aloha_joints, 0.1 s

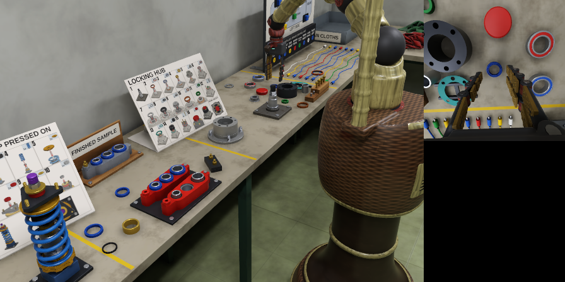R joints 22 57 17 53 1 54 53, 750 -287 58, 0 2 -100, 97 25 0, 54. Torso joints 258. Base. Camera -621 1229 799, 69 -54 -48, -64 -77 -5
[0.386, 0.990, 0.301, 0.918, 0.019, 0.934, 0.921, 0.41, 0.258, 0.000, 0.000, 0.000]

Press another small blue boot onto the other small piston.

[0.383, 0.987, 0.303, 0.922, 0.019, 0.931, 0.924, 0.41, 0.258, 0.000, 0.000, 0.000]
